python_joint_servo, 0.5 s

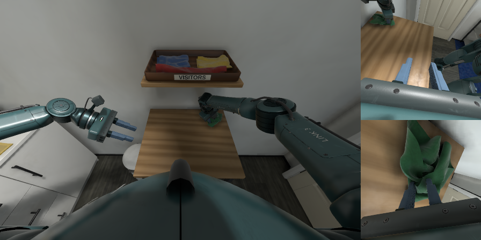R joints 74 10 -109 43 -112 66 11, 626 -196 32, 23 -34 -91, 52 -75 41, 25. L joints 75 77 -93 115 135 -49 -77, 374 185 226, 1 -82 -57, -100 -1 1, 39. Torso joints 431. Base. Head 0 48. Camera 108 0 597, 67 0 -74, 0 -100 0
right.servo_j([1.287, 0.172, -1.899, 0.752, -1.956, 1.154, 0.200])
right.gripper.move(0.025)
left.servo_j([1.313, 1.340, -1.623, 2.010, 2.359, -0.858, -1.352])
left.gripper.move(0.039)
torso.move(0.431)
base.move(0.000, 0.000, 0.000)
head.move(0.001, 0.838)

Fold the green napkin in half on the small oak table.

right.servo_j([1.286, 0.171, -1.901, 0.764, -1.960, 1.157, 0.214])
right.gripper.move(0.022)
head.move(0.003, 0.836)
